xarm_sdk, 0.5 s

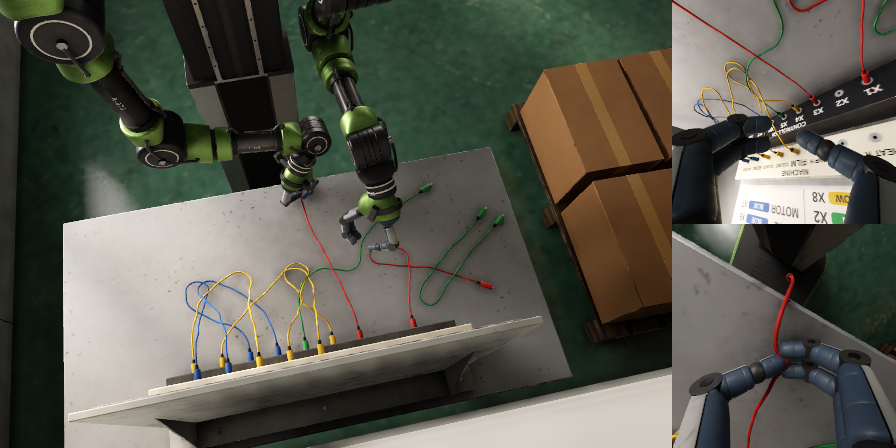R 119 92 859, 0 3 -100, -57 82 3, 0, tips 0 -5 127, 12 4 129, -12 2 129. L 364 201 1063, 38 -37 -84, 71 71 1, 24, tips 0 21 129, 12 -20 131, -12 -20 130. Base. Camera 737 67 2153, -37 7 -93, 19 98 0
right.set_servo_cartesian([119.3, 92.3, 858.6, 178.4, 0.8, -145.5])
right.set_gripper_position(0)
right.move_thumb(0.0, -5.5, 126.8)
right.move_index(11.5, 3.7, 129.1)
right.move_middle(-11.5, 2.2, 129.2)
left.set_servo_cartesian([364.2, 200.5, 1062.9, 179.4, 32.5, 134.6])
left.set_gripper_position(161)
left.move_thumb(0.0, 21.0, 129.1)
left.move_index(11.5, -20.1, 130.6)
left.move_middle(-11.5, -19.9, 130.2)
base.move(0.0, 0.0, 0.0)

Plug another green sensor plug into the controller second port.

right.set_servo_cartesian([125.3, 92.0, 877.7, 176.0, 2.5, -144.3])
right.move_thumb(0.0, 10.2, 115.0)
right.move_index(11.5, -9.7, 120.6)
right.move_middle(-11.5, -10.5, 120.5)
left.set_servo_cartesian([364.2, 200.4, 1062.9, 179.3, 32.4, 134.6])
left.move_thumb(0.0, 21.2, 129.7)
left.move_index(11.5, -19.9, 130.4)
left.move_middle(-11.5, -20.6, 130.4)
base.move(0.1, 0.0, 0.0)
